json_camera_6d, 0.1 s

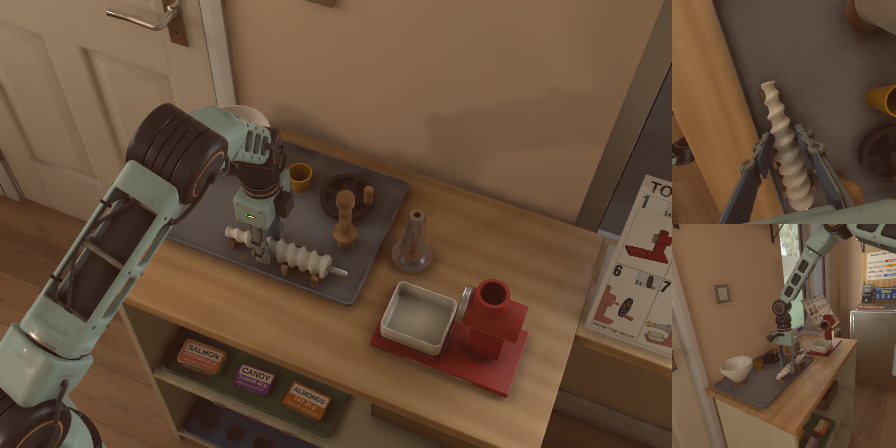R -123 36 1555, 0 56 83, 40 -76 51, 39. Base. Camera 1346, 0 -56 -83
{"arm": {"position": [-0.123, 0.036, 1.555], "rotation": [-0.917, -0.328, 0.228, 0.400, -0.759, 0.514], "gripper": 0.039}, "base": [0.000, 0.000, 0.000]}

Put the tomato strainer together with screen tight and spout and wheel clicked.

{"arm": {"position": [-0.122, 0.032, 1.550], "rotation": [-0.917, -0.328, 0.228, 0.399, -0.759, 0.514], "gripper": 0.029}, "base": [0.000, 0.000, 0.000]}
